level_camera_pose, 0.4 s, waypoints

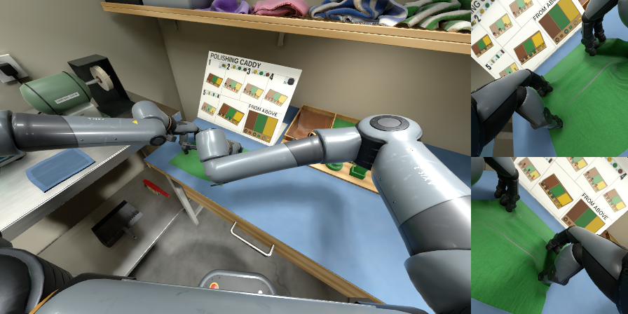R -33 460 382, 0 100 2, 39 -2 92, 56, tips 16 15 125, 27 84 126, 6 91 125, -16 89 122. L -176 461 470, 3 100 1, -63 2 -78, 63, tips 17 -8 125, 27 -88 126, 6 -88 126, -16 -88 122. Base. Head 5 49. Camera 1298, 0 75 66, 100 0 0
R492615346500600502539498592056t500500500i500500500m500500500r500500500 L456615368503600501437502422063t500500500i500500500m500500500r500500500 B500500500 E500500

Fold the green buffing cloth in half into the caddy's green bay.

R492616345500600501539499592093t503471495i501510498m500503500r500505499 L456616368503600500437502422094t501520495i501491497m500493499r499493499 B500500499
